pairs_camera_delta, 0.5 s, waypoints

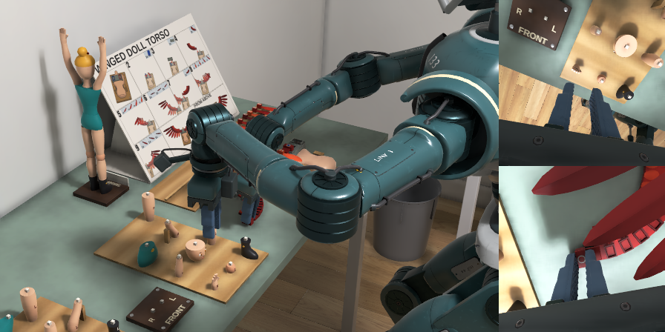R -1 105 1579, -15 81 57, 48 -44 76, 11. L -68 109 1337, -1 86 51, 28 -49 83, 22. Base. Camera 909, 1 -86 -50

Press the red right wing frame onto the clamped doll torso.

R: position x=+7 y=-9 z=-10 rotation rx=-0.1 ry=+0.0 rz=+0.0 grip=-11 | L: position x=+0 y=+0 z=+0 rotation rx=+0.1 ry=+0.0 rz=+0.0 | base forward=+0 left=+0 turn_left=+0.0
